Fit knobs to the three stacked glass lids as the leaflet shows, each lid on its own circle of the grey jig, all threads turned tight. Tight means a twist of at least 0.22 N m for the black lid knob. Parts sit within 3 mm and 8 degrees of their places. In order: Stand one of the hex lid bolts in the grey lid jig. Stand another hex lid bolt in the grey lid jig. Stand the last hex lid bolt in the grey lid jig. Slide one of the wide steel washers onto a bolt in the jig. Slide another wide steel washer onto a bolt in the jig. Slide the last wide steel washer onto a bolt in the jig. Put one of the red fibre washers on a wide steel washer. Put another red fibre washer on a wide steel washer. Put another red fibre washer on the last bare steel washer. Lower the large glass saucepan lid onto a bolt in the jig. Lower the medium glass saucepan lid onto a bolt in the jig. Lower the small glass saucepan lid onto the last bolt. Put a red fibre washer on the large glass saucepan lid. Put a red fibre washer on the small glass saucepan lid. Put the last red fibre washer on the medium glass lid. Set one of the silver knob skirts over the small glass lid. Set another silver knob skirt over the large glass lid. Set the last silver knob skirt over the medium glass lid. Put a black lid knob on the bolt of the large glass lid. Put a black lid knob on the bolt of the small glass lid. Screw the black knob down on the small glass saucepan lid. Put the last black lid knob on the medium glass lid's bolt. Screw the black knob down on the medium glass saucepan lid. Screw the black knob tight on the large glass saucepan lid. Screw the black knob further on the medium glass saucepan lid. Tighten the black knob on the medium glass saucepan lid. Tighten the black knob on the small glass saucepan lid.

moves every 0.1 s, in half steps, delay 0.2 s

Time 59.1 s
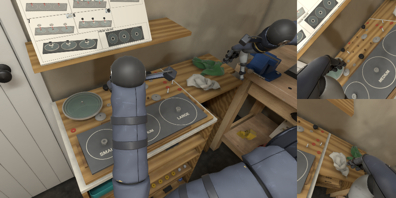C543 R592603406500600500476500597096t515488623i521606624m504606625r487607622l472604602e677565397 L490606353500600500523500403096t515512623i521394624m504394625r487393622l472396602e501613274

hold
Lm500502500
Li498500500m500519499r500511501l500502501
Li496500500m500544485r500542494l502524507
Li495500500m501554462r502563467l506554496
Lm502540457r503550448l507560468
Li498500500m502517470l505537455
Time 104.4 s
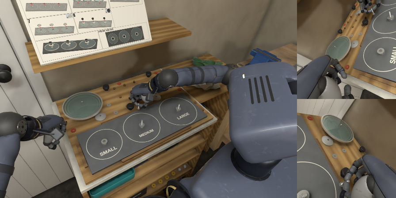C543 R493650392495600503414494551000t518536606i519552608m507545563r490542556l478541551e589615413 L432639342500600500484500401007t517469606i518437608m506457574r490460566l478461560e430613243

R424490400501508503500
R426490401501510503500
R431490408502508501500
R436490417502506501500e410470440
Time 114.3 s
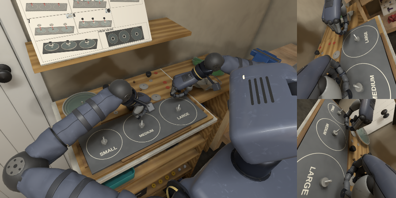C543 R543643405496598521402499482000t518539606i519551608m507544568r490541561l479540555e646611402 L501644377500600500443500418000t518461606i519449608m506456568r490459561l479460555e431614303

hold
Rt500501499i500499499
R499500502 L497500501i500501499
R493500516t500498500i500503500m499500501r500500501l500500501 L482500512t500502500i500497500m500500501r500500501l500501501
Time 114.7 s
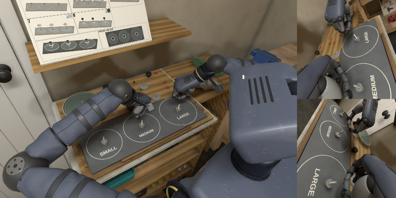C543 R544644403496598520402500482000t518539606i519551608m507544568r490541561l479540555e647611401 L501644377500600500443500418000t517461606i519449608m506456568r490459561l479460555e431614303

R483502534t500492500i499512500m499499503r500500502l500499502 L460504526t500508501i499489500m500501503r500501503l500501503
R469504559t500488500i498516500m500500505l500498503 L434510545t500512501i498484500m500501504r500502503l500501504
R460506576t500489501i498513500m500500505r499500502l500499503 L415516558t500511500i498486500r500501503
R450508592i499507500m500500502r499500502 L403520564t500507500i499493500m500500502
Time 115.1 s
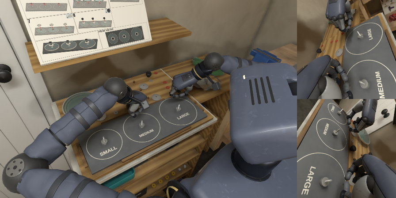C543 R541644410496598520402500482005t517532606i518561608m506543572r491541563l479539557e643611403 L493645382500600500443500418005t517468607i518439608m506457571r490460563l479461558e431615302

R447510599t500498500m500500501r500500502 L406520563t500503500m500499502r500500502e506510511
R445510603r500500502 L424514552t500501500r500499501e506504511
R447510605i500499500 L447510535e505500513
R447512604i500499500e420508523 L472506518t500499500
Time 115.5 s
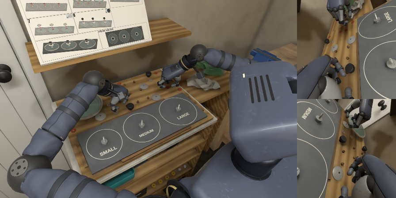C543 R530646431496598520402500482015t517526607i517568608m506543574r490541565l478539559e630612409 L475649395501600499443500418015t517474606i517432608m506457574r491460566l478461559e432618304

R445508603e413504518
R449506595e413498514
R499502502500500500500 L499502502 B500500500
hold
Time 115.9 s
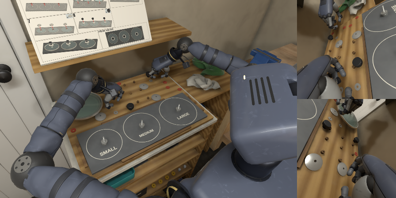C543 R523647446496598520402500482014t517526606i517567608m506543574r490541566l478539559e618613412 L472648397500600500443500418014t517474606i517432608m506456574r491460566l478461559e433618306

R497504503
hold
hold
R497502501 L497502501
R497518501 L498514504
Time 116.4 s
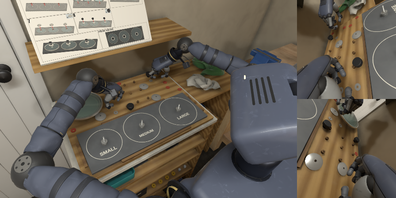C543 R522648447496598520402500481014t517526606i517567608m506543574r490541566l478539559e617614413 L471649398500600500443500418014t517473607i517432608m506456574r491460566l478461559e433618306

R497534501 L498526505
R498536505 L500532504
R494526513 L502528505
R486518527502500501500 L503518503
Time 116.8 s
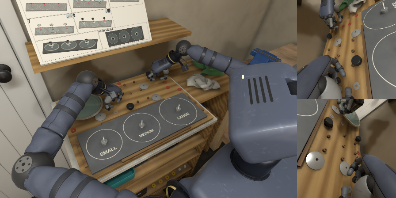C543 R521653448496598520402500481014t517526606i517567608m506543574r490541566l478539559e617616413 L471654399500600500443500418014t517473607i517432608m506456574r491460566l478461559e433620306

R477512542
R474506550
R474500550
R477498547
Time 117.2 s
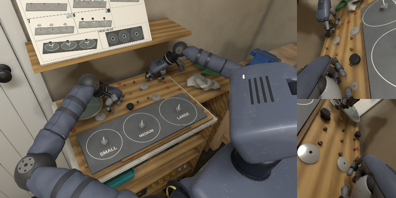C543 R517657456496598520402500481014t517526606i517567608m506543574r490541566l478539559e609618413 L471656399500600500443500418014t517473607i517432608m506456574r491460566l478461559e433621306

R481498538
R488498521
R497498507
hold
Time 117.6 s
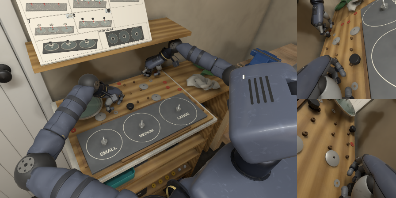C543 R513656463496598520402500481014t517526606i517567608m506543574r490541566l478539559e600618414 L471656399500600500443500418014t517473607i517432608m506456574r491460566l478461559e433621306

hold
hold
L498504499
L498510499
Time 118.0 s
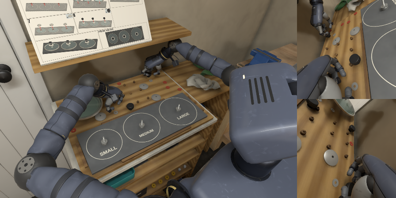C543 R513656464496598520402500481014t517526606i517567608m506543574r490541566l478539559e600618414 L471656399500600500443500418014t517473607i517432608m506456574r491460566l478461559e433621306

L501512498
L500512500
L500510500
L500510500
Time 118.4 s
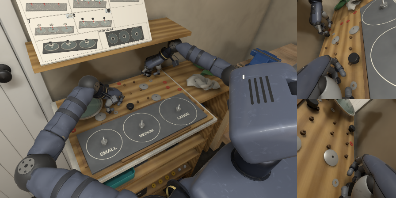C543 R513656464496598521402500481014t517526606i517567608m506543574r490541566l478539559e600618414 L471658399500600500443500418014t517473607i517432608m506456574r491460566l478461559e433622306

L501512498
L501512498
L500510500
L500510500
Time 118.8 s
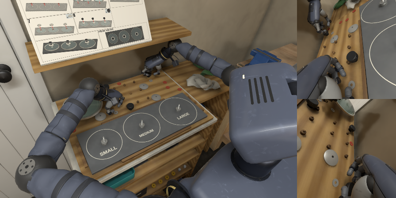C543 R513656464496598521402500481014t517526606i517567608m506543574r490541566l478539559e600618414 L471661399500600500443500418014t517473607i517432608m506456574r491460566l478461559e433623306

L500510500
L500510500
L500510500
L500508500
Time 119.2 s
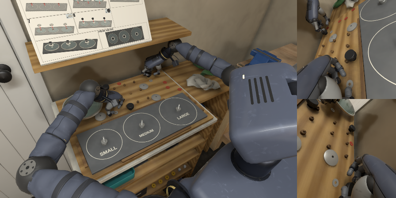C543 R513656464496598521402500481014t517526606i517567608m506543574r490541566l478539559e600618414 L471663399500600500443500418014t517473607i517432608m506456574r491460566l478461559e433624305

L500506500
L500508500
L501508498
L501508498
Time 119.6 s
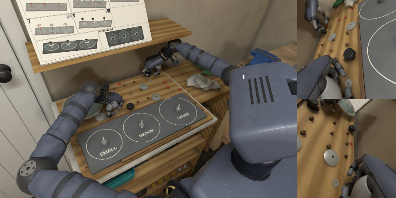C543 R513656464496598521402500481014t517526606i517567608m506543574r490541566l478539559e600618414 L471665399500600500443500418014t517473607i517432608m506456574r491460566l478461559e433625305

L500506500
L500508500
L500510500i500500501
L498512499
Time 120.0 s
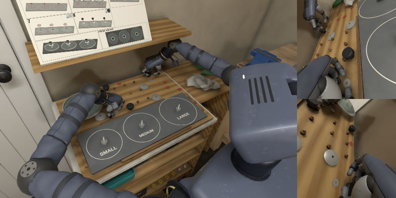C543 R513656464496598521402500481014t517526606i517567608m506543574r490541566l478539559e600618414 L471666399500600500443500418014t517474606i517432607m506456574r491460566l478461559e433626305

L498516499
L500500500
Lt499500501
hold
Li499500501
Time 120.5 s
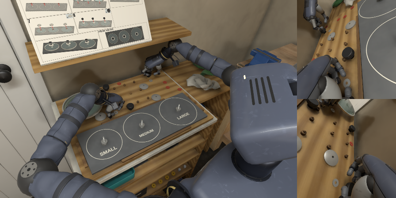C543 R513656464496598521402500481014t517526606i517567608m506543574r490541566l478539559e600618414 L471665399500600500443500418014t517473606i517432608m506456574r491460566l478461559e433626305

hold
hold
R500520500 L498506499t501495499i501505500
R500538500
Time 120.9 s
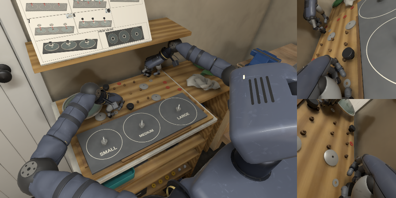C543 R513656464496598521402500481014t517526606i517567608m506543574r490541566l478539559e600618414 L471665399500600500443500418014t517474607i517433608m506456574r491460566l478461559e433626305

R500542500 L498506499i501505500
R499534502t500504500i500496500 L498506499t500498500i500504500
R500526500t500505500i500495500 Li500504501
R500518500i501495500 Lt500503500i500500501
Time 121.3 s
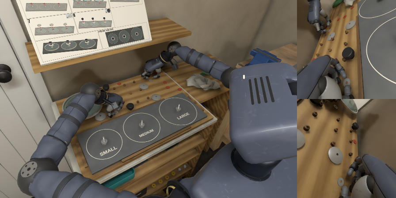C543 R513663464496598520402500481014t517526606i517567608m506543574r490541566l478539559e600621413 L471666399500600500443500418007t518469606i518438607m506456574r491460566l478461559e433626305

Ri500495500 Lt500500499i500502499m500500499l500500499
Rt500502500i500496501 L498506499t501495498i501505498m500500497r500500497l501500497
Rt500502500i500496501 L501498498t501493498i501507498
Rt500499499i500499500 L503488497i501506498m500500497r499500497l501499497
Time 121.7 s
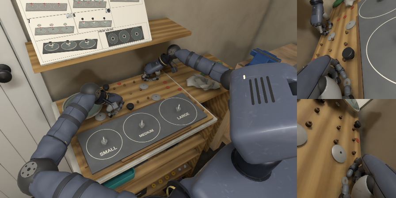C543 R513665464495598521402499481006t517531606i518561607m506543574r490541566l478539559e600622413 L471666399500600500443500418007t517470606i518439607m506456573r491460566l478461559e433626305

Rt500501499i500498499m500500499r500500499l501500499 L509478495i501507497m500500497r499500497l501500498
Rt501504498i501496498m500500497r500500497l501500497 L516468489m500500497l500500498
R504500500t501505498 L537464475t500496498i501505498m500500497r500500497l500500498
R503490497t501506498i501494498m500500497r500500497l501500497 L558464458t499497498i500503498m500500497l500500498
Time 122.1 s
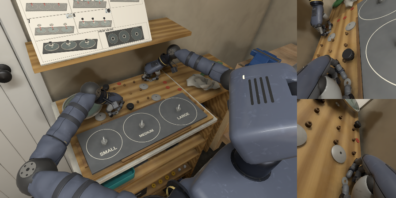C543 R513665464495598521402499481006t517531606i518561607m506543574r490541565l479539559e600622413 L472663398500600500443500418006t518469607i518439608m506456569r490460561l479460555e433624305

R508480486i501493498m500500497r500500497l501501497 L575464446i501504498r500499498l500499499
R515470472i501493497m500500497 L584462439m500499498l500499499e492476488
R528470447m500500497r500500497l500500498 L583466441t500496498i501506498e494474493
R540476426m500500497l500500498 L574472447i501506497m500499498r500499498l500499499
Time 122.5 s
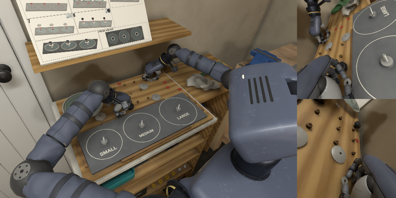C543 R514663462496598521402500481005t518531607i518561608m507543569r490541561l479540555e604621413 L485655389500600500443500418006t518469607i518439608m506456566r490459559l478460553e431621302

R548480407m500500497r500501497e590486490 L558484458t500495497i501507497l500499498
R552480398498500499500e590482485 L542494470t500494497i501507496r500499498
R553478395m500501497r500501498l500501499 L523500484m500500499r500499499
R554480393 L507502494t499496498i501505497
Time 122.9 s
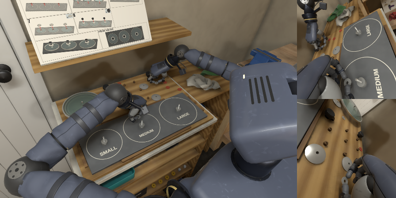C543 R523657445496598521402500481005t518531607i518561608m507543566r490541558l479540553e623618411 L500650378500600500443500418007t518469607i518439608m506455564r490458557l478458551e431617302

R553476395 Lt499498498i501504498m500500501l501500501
R555478395m500501499r499501499l500501499 Lr500500502l501501502
R550480402 Lm500501503
R546484411e551484474
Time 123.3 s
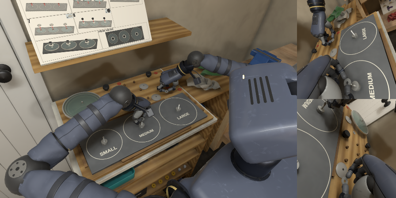C543 R534653422496598521402500482006t518531607i518561608m507544563r490542557l478541552e639616406 L501650377500600500443500418007t517469607i518439608m506455564r490458556l478458551e431618302

R535490430
R524498451
R511502474
Lt500498499r500501501l500500501
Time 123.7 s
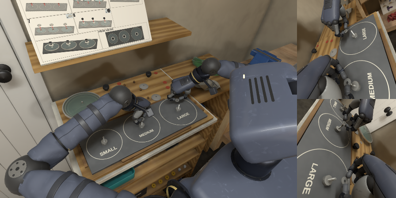C543 R543650405496598521402500482006t518531607i518560608m507545563r489542556l478541551e647614401 L501650377500600500443500418006t517469607i518439608m506456566r490458558l479459553e431618302

L500500500
hold
hold
R503504499 L501504498
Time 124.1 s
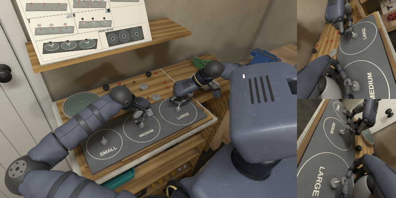C543 R544650403496598520402500481006t518531607i518560608m507545563r489542556l478541551e647614401 L501650377500600500443500418006t518469607i518439608m506456566r490459559l478459554e431618302

R503508497 L502508496
R501510498 L501510498
R497508503 L499508502
R497508503 L498510504
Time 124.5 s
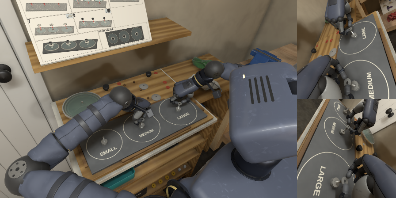C543 R544651403496598520402500481006t518531607i518560608m507545563r489542556l478541551e648615401 L501651376500600500443500418006t518469607i518439608m506456566r490459559l478459554e431618302

R497510501 L499510502
L500506500
L501502498
hold
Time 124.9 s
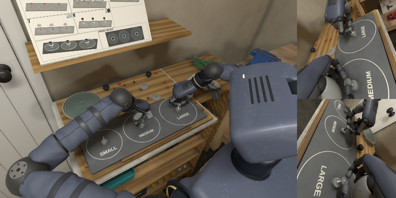C543 R544653403496598520402500481006t518531607i518560608m507545563r489542556l478541551e648615401 L501653377500600500443500418006t518469607i518439608m506456566r490459559l478459554e431619302

hold
R502512501 L500510500
R502522501 L500522500
R501526498 L500528500
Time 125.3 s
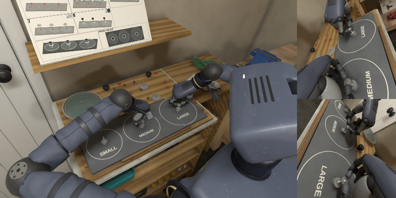C543 R544653403496598520402500481006t518531607i518560608m507545563r489542556l478541551e648615401 L501654377500600500443500418006t518469607i518439608m506456566r490459559l478459554e431620302

R501524498t500504498i501495498 L500524500i500503499
R500516500t500502499i500498499 L500514500t500499500i500501500
Rt500499500i500501500 Lt500501500i500499500
Rt500497500i500502500 Lt500503501i500498500
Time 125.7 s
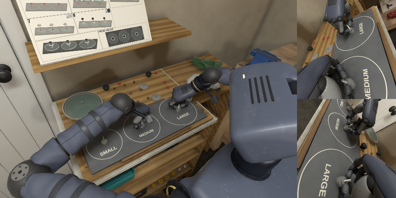C543 R544659403496598520402500481006t517531607i518561608m507545563r489542556l478541551e648617400 L501659377500600500443500418006t518469607i518439608m506456566r490459559l478459554e431622301

R500496500t500496500i500504500 L500496500t500504500i500496500
R500478500t500495500i499505500 L500478500t500504500i500494500m500500503r500500502l500500502
R499462502t500497500i499505500m500499505r500499504l500499501 L499460502502498501500i500496499m500500505r500500503l500500503
R503468517498500499500i499504500m500499506l501498505 L487468510502494501500i499498499m500500506r500500504
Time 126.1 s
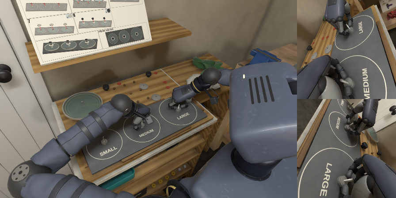C543 R544658403496598520402500481011t517528607i518563608m507545563r489542556l478541551e648617400 L501658377500600500443500418011t518472607i518436608m506456566r490459559l478459554e431621302

R507486538494500499500m500500506r501497505l500499504 L472484523501492503500i499499500
R511498564490500498500i500501500m500500506r500499505l500499503 L452498540502486505500t500500499m500500503r500500502l500500502
R516502586488500497500m500499505r500500504l500500502 L437500553505480509500r500500502
R521506601486500496500m500499504r500501503 L424504562506476511500e500490504
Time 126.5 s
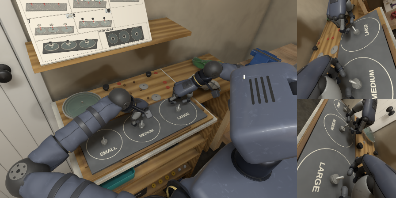C543 R545653407496598518402500481015t517526607i517568608m507544568r490541561l478540555e648616400 L498653379499600501446500416014t518474607i517433607m506456572r490459563l478459557e431619302

R521510610486500498500r500500502l501500502e479502513 L417506568506474511500r500501501l500501501
R520510607486500498500 L413508573505474513500r500501501
R519508596488500497500r500500501l500500502 L413510573505474513500l501501501
R516508573490500498500l500500502 L418508566505476513500
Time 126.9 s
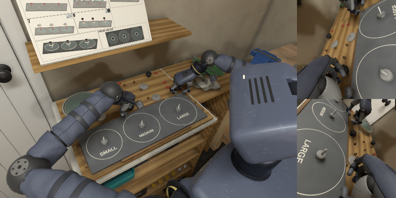C543 R549654430498600507402500481015t517526607i517568608m507543574r490540565l478539557e644617403 L480654394491600503463500407014t518474606i517432608m506456574r490459565l478460559e432618305

R512504551494500499500 L427506560504478511500
R506502527 L445504545503482508500
R500500509501502498500 L461504533501488507500
R500500500 L479502517502494505500
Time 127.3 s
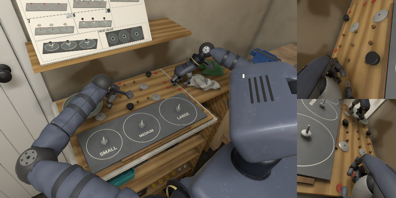C543 R553656444499600500402499481015t517526607i517568608m507543574r490540566l478539559e638618406 L464655408482598503480500402014t518474606i517432608m506456574r490460566l479461559e435618311

hold
R501500498500500500500
hold
R500502500 L500502500
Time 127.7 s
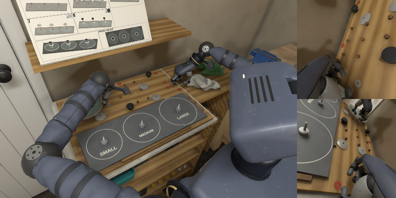C543 R553656445500600500402500482015t517526607i517568608m507543574r490540566l478539559e638618406 L460656411480598503484500401014t518474606i517432608m506456574r490460566l479461559e436618312

R500518500 L500520500
R502536501 L500538500
R502544501 L500542500e499512497
R500538500t500504500i500496500e500508500 L502534501t500496500i501504500
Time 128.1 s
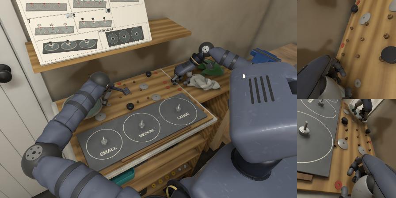C543 R553658445500600500402500482015t517526607i517568608m507543574r490540566l478539559e639619406 L460659411479598503484500401014t518474606i517432608m506456574r490460566l479461559e436620312

R501528498t500505500i500495500 L500524500t500495500i501505500
R500516500i501495500 L501516498i501505500
Ri501495500 L501510498i500505500
R500508500t500502500i500495501 Lt500499500i500505500
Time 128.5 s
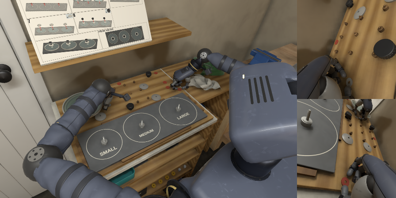C543 R553665445500600500402500482009t517529607i518564608m507543574r490540566l478539559e639620405 L460665412479598504484500401009t518470606i518436608m506456574r490460566l479461559e436621312

Rt500501500i500498501 Lt500498500
Rt500500499i500499499 Lt500502500i500500501
Rt501503498i501497498m500500497r500500497l501500498 Lt500499499i500502499m500500499r500500499l500500499
R502506501t501505497i501495497 Lt501496498i501504498m500500497r500500497l500500497
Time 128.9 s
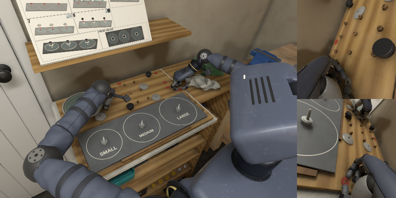C543 R553665445499600500402500482008t517530607i518561608m507543574r490540566l478539559e639621405 L460665411479598504484501401006t518469607i518440607m506456574r490460566l479461559e436621312

R501498498i501495498m500500497r500500497l501500497 L499498497t500494498i501506498
R500490496t500505498i501493498m500500497r500500497 L500488496m500500497r500500497l501500497
R496476485t500504499i501494499m500500497l500500498 L500472489t500494497i501507497m500500497r500500497
R494466469t500503500i500496500m500500497r500500497l500500498 L502460475m500500497r500500497l501499498
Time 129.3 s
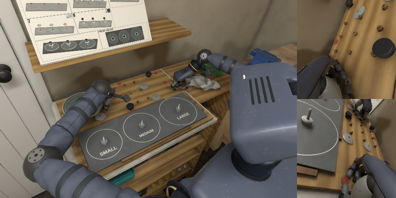C543 R553665444500600500402500482003t518533605i519558606m507543571r490540563l479539557e639620405 L460665411479598503484500401005t518468607i518440608m507456571r490460563l479461557e436621311

R490464443t499500502i499500502m500500505r500500505l500500504 L506460448m500500497r500500497l500500498
R493478453t499502502i500498502 L503476453
R496492479t499503502i500497502 Lm500500497r500499497l500500498
Rt500504501l500500501 L500502500
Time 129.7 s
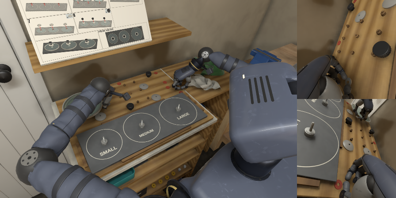C543 R551660438500600500402500482000t518536605i519554606m507543569r490540562l479539556e641619404 L460658406479598504484500401005t518468607i518440608m507456568r491460560l479460554e433618307

Rt500504500 Lm500500497l500499498
Rt500502500 Lm500499498r499499499
Rt501502498i501497498r500500499l500500499
R502498501t501502498m499500499 L501494478
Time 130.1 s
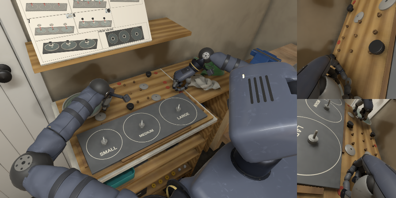C543 R551659436500600500402500482000t517540607i519552608m507543574r490540566l479539560e642618404 L461658403479598503484500401005t518468607i518440608m507456564r491459557l479460552e432618305

R506494507t500497499i500502499m499500500 L506482417r500499499l500499499
R512488512t499491500i498512500 L508472364
R513482510t500489500i498516500m500500501r500500501l500500501 L509470351
R513484510t500490501 L509476366
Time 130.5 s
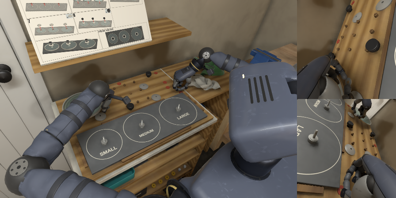C543 R552658437500600500402500482000t518538606i519553607m506543573r490540565l478539559e642618404 L461655392479598504484500401006t518468607i518440608m507455563r490458556l478459551e428617292

Rt500493501i499506500e503498499 L509482386e491482397
L509488401
R500500500 L506494422
L505498445
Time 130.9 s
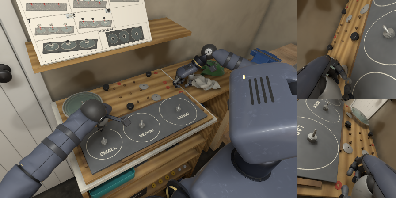C543 R554656438500600500402500482014t517527607i517568608m506543574r490540566l478539560e643618404 L463650365479598504484501401006t518468607i518440608m507455563r490458556l478458551e425614270

L502500475
L501502494
hold
hold
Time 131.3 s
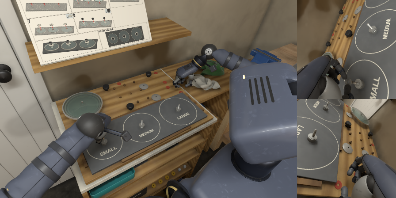C543 R554656438500600500402500482015t517526607i517568608m506543574r490540566l478539560e643618404 L464650355479598504484500401006t518468607i518440608m507455563r490458556l478458551e426614263

hold
L503502497
L506506496
L503508497
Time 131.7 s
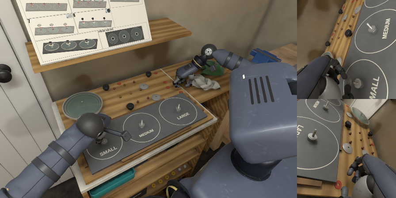C543 R554656438500600500402500482015t517526607i517568608m506543574r490540566l478539560e643618404 L464650355479598503484500401006t518468607i518440608m507455563r490458556l478458551e426614263

L497508501
L495510502
L497510501
L500510500
